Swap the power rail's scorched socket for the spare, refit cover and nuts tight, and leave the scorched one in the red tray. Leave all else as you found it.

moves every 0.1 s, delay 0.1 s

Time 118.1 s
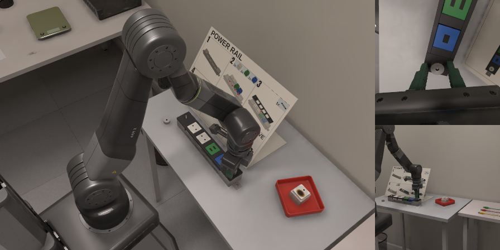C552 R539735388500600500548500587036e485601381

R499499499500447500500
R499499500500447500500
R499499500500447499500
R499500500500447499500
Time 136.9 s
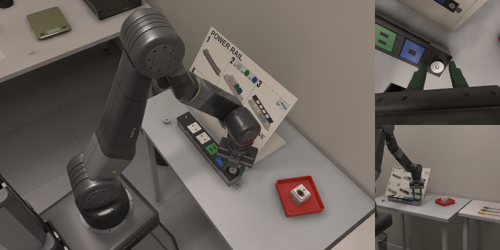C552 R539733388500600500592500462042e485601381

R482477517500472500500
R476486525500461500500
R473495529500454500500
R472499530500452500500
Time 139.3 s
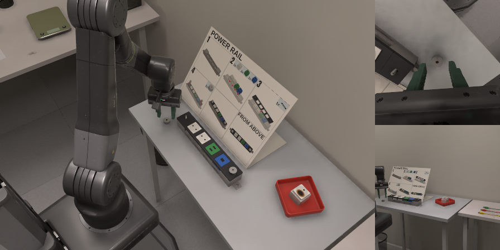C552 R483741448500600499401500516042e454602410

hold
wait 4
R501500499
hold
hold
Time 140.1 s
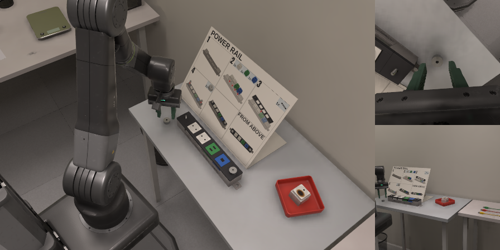C552 R483741448500600500401500516042e455602410

hold
R500507498
R499514498
R499516498
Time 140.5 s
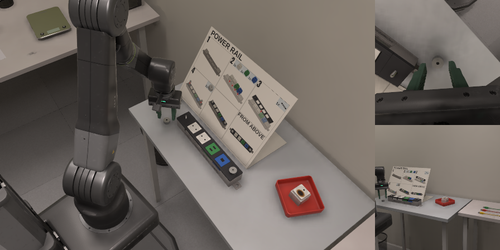C552 R483743448500600500401500516042e455603411

R500514499500500500460
R500508499500500500460
R500502499500500500460
hold
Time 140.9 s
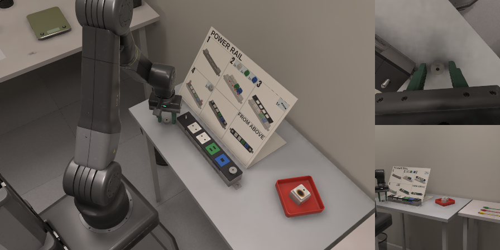C552 R483748448500600500401500516042e456606416

hold
R500499499500500500477
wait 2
R500499499500499500500
R500495499500492500500
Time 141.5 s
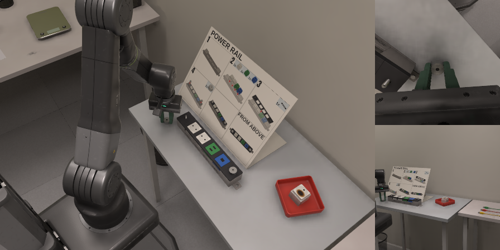C552 R483747448500600500401500516022e456606416

R500489500500482500500
R500483499501471500500
R499478499500462500500
R500474499500456500500
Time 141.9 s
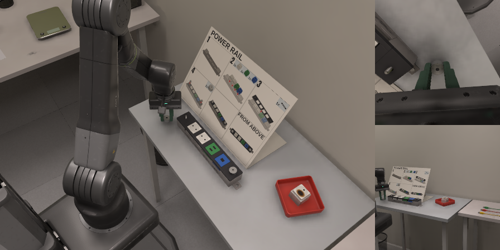C552 R483743448500600500400500491022e455604412

R501474499500453500500
R503477498500453500500
R506480498500453500500
R510484497500453500500
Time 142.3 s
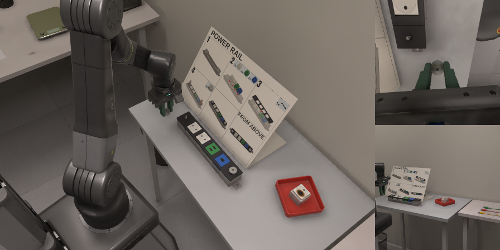C552 R484733448500600500428500430022e453599403

R513487496500453500500
R517491495500453499500
R521495495500453499500
R523498494500453500500
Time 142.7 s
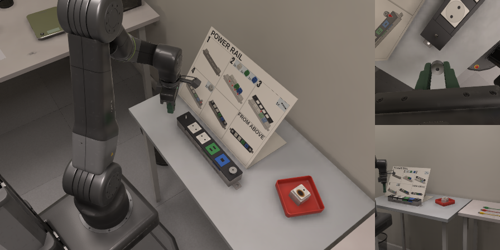C552 R490727446500600500499500400022e455597399

R524500494500453500500
R521504494500455500500
R515509495500460499500
R508510498500470499500
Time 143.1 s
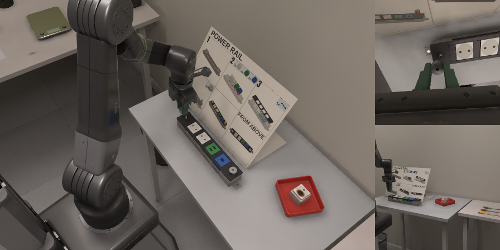C552 R499728444500600500556500417022e459598400

R502509499500480500500
R500505499500490500500
hold
hold
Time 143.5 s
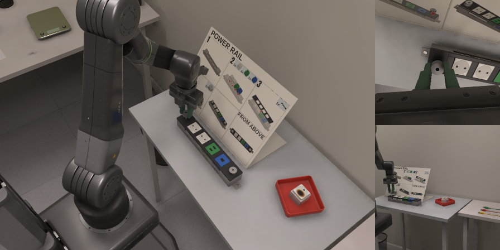C552 R501732444500600500580500440022e462600403

hold
R500501500
R500502500
R499504500
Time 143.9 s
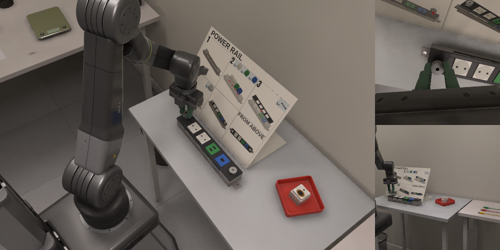C552 R501732444500600500580500440022e462600403

R499506499
R500507499
R500506499501501500500
R499503499501507500500
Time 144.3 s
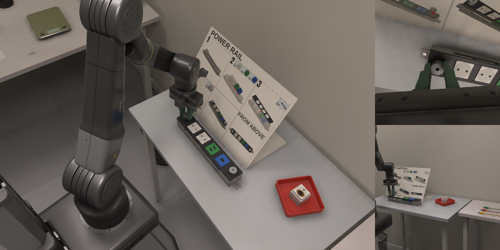C552 R501735444500600500580500439022e463601405

R500501499500517500500
R500501499500533500500
R500501499500546500500
R500501499500553500500
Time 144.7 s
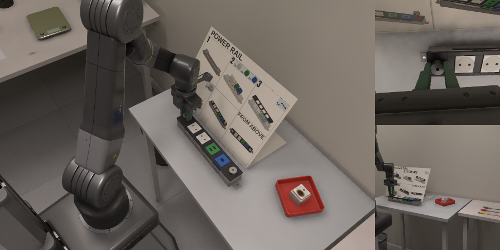C552 R501735444500600500554500416022e463601405

R500501499500554500500
R500501499500554500500
R500501499500554500500
R500501499500554500500
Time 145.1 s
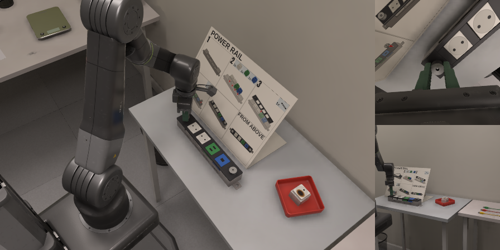C552 R501735444500600500477500403022e463601405

R500501499500555500500
R500501499500555500500
R500501499500554500500
R500501499500554500500
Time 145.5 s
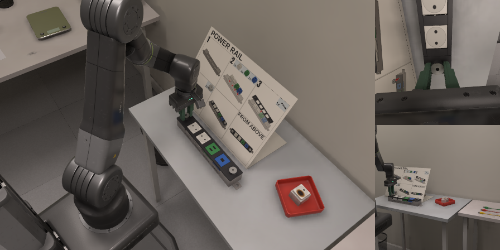C552 R501735444500600500414500449022e463601405

R500501499500554500500
R500501499500554500500
R500501499500554500500
R500501499500555500500
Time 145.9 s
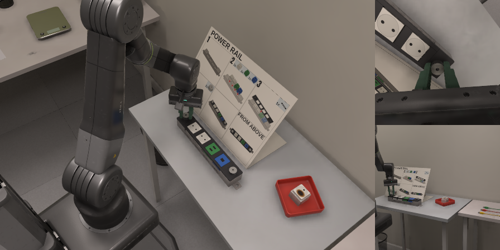C552 R501735444500600500403500525022e463601405

R500501499500555500500
R500500499500554500500
R500500499500554500500
R500500499500554500500
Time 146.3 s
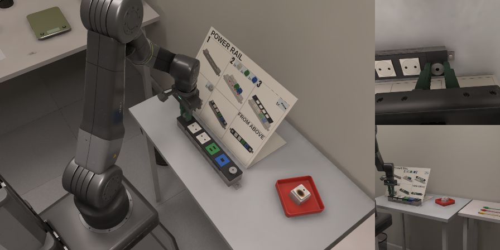C552 R501735444500600500451500587022e463601405

R500500499500554500500
R500500499500554500500
R500500499500554500500
R500500499500553500500
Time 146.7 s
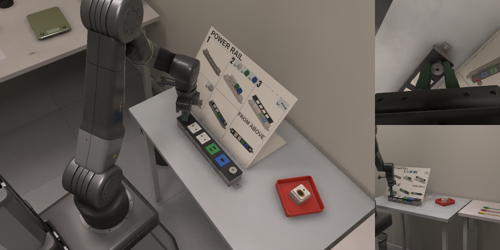C552 R501735444500600500530500596022e463601405

R500500499500553500500
R500500499500554500500
R500500499500554500500
R500500499500554500500
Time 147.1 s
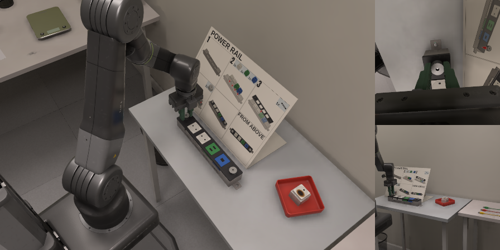C552 R501735444500600500589500545022e463601405

R500500499500552500500
R500500499500542500500
R500500499500530500500
R500500499500517500500
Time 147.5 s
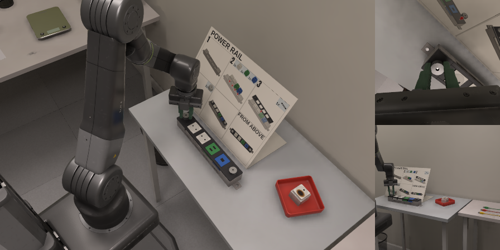C552 R501735444500600500598500479022e463601405

hold
hold
hold
R500500499500499500514
R500500499500498500500
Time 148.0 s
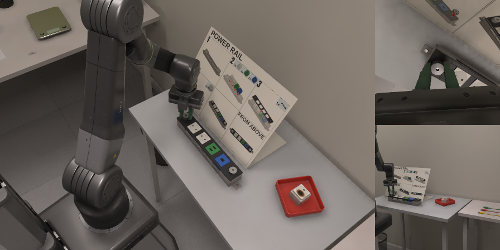C552 R501735444500600500595500469022e463601405

R500500499500498500500
R500500499500498500500
R500499499500492500500
R499499499500483500500
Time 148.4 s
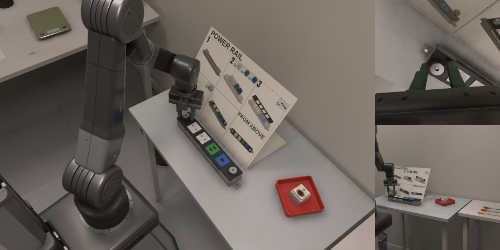C552 R501735444500600500596500473036e463602405

R499499499500468500500
R500499499500454500500
R500499499501448500500
R500499499501448500500
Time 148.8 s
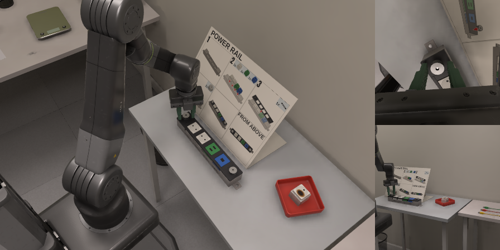C552 R501735443500600500596500526036e463601405

R499500499500448500500
R500500500500447500500
R500499500500447500500
R500499499500447500500
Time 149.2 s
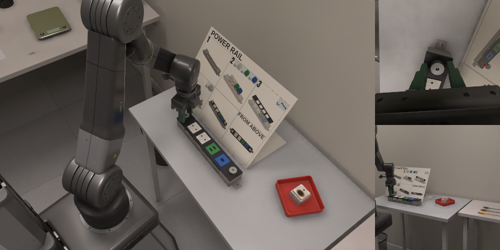C552 R501735444500600500550500587036e463601405

R499500499500447500500
R499500499500448500500
R500499499500448500500
R500499499500447500500
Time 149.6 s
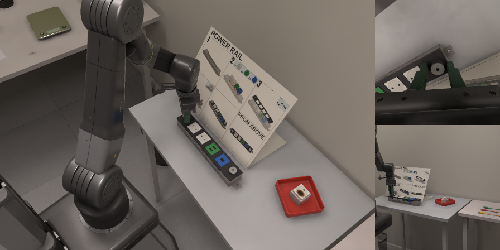C552 R501735444500600500474500596036e463601405

R500499499500447500500
R499500499500447500500
R499500499500448500500
R500500500500448500500
